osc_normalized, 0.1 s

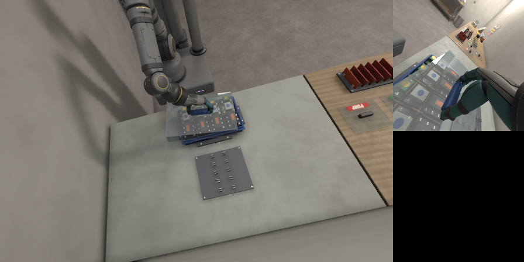R 359 91 160, 1 -1 -100, 17 99 -1, 66, tips 12 -2 105, 18 75 106, 4 76 105. Base. Camera 781 102 773, -48 -6 -87, 19 97 -17

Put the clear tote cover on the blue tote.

[-0.038, 0.035, -0.028, -0.003, 0.000, 0.048, -0.27, 0.000, 0.000, 0.000, 0.000, 0.000, 0.000, 0.000, 0.000, 0.000, 0.000, 0.000, 0.000]
